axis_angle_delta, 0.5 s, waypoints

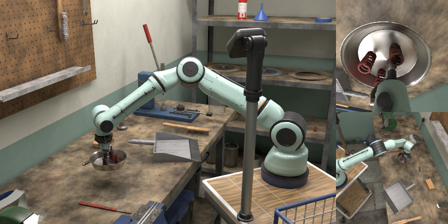R 617 539 85, 0 0 -100, -9 100 0, 0. Camera -756 797 789, 88 -34 -34, -36 -93 -2

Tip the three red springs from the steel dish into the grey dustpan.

position: 2.8 -9.2 0.3; rotation: -0.01 0.00 1.00 18.7
